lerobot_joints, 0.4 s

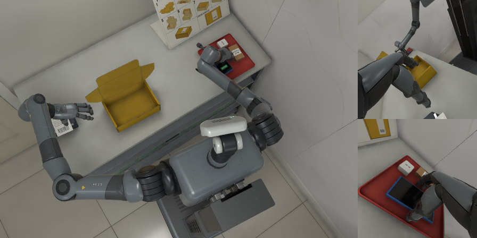R joints 21 29 -26 76 -1 -93 102, 581 -384 22, 0 0 -100, 16 -99 0, 83, tips 16 -3 124, 28 96 124, 6 97 125, -17 96 121. L joints 32 70 -23 77 123 -97 -91, 507 385 202, -4 -21 -98, 17 96 -21, 96, tips 17 13 122, 29 -102 125, 6 -107 125, -18 -107 121. Torso joints 724. Base. Camera -85 245 1572, 28 -18 -94, -44 -90 4
{"right_j1.pos": 21.2, "right_j2.pos": 28.9, "right_j3.pos": -26.1, "right_j4.pos": 76.0, "right_j5.pos": -1.1, "right_j6.pos": -92.6, "right_j7.pos": 102.5, "right_grip.pos": 87, "right_thumb_x.pos": 16.4, "right_thumb_y.pos": -3.5, "right_thumb_z.pos": 123.6, "right_index_x.pos": 28.1, "right_index_y.pos": 96.1, "right_index_z.pos": 124.4, "right_middle_x.pos": 5.6, "right_middle_y.pos": 96.9, "right_middle_z.pos": 124.6, "right_ring_x.pos": -17.0, "right_ring_y.pos": 96.3, "right_ring_z.pos": 121.3, "left_j1.pos": 31.7, "left_j2.pos": 70.2, "left_j3.pos": -23.4, "left_j4.pos": 76.5, "left_j5.pos": 123.2, "left_j6.pos": -97.2, "left_j7.pos": -90.8, "left_grip.pos": 100, "left_thumb_x.pos": 16.6, "left_thumb_y.pos": 12.8, "left_thumb_z.pos": 121.9, "left_index_x.pos": 28.6, "left_index_y.pos": -101.8, "left_index_z.pos": 124.9, "left_middle_x.pos": 5.6, "left_middle_y.pos": -106.7, "left_middle_z.pos": 124.7, "left_ring_x.pos": -18.0, "left_ring_y.pos": -107.1, "left_ring_z.pos": 120.6, "t1.pos": 723.9, "forward.pos": 0.0, "left.pos": 0.0, "turn_left.pos": 0.0}

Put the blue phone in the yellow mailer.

{"right_j1.pos": 21.1, "right_j2.pos": 28.9, "right_j3.pos": -26.1, "right_j4.pos": 76.2, "right_j5.pos": -1.1, "right_j6.pos": -92.6, "right_j7.pos": 102.5, "right_grip.pos": 76, "right_thumb_x.pos": 16.4, "right_thumb_y.pos": 1.5, "right_thumb_z.pos": 123.6, "right_index_x.pos": 27.1, "right_index_y.pos": 90.1, "right_index_z.pos": 124.4, "right_middle_x.pos": 5.6, "right_middle_y.pos": 91.9, "right_middle_z.pos": 124.6, "right_ring_x.pos": -17.0, "right_ring_y.pos": 92.3, "right_ring_z.pos": 121.3, "left_j1.pos": 31.7, "left_j2.pos": 70.2, "left_j3.pos": -23.4, "left_j4.pos": 76.5, "left_j5.pos": 123.2, "left_j6.pos": -97.2, "left_j7.pos": -90.8, "left_grip.pos": 99, "left_thumb_x.pos": 16.7, "left_thumb_y.pos": 12.8, "left_thumb_z.pos": 121.9, "left_index_x.pos": 28.7, "left_index_y.pos": -105.7, "left_index_z.pos": 123.4, "left_middle_x.pos": 5.6, "left_middle_y.pos": -107.3, "left_middle_z.pos": 123.9, "left_ring_x.pos": -17.6, "left_ring_y.pos": -107.1, "left_ring_z.pos": 120.7, "t1.pos": 723.9, "forward.pos": 0.0, "left.pos": 0.0, "turn_left.pos": 0.0}
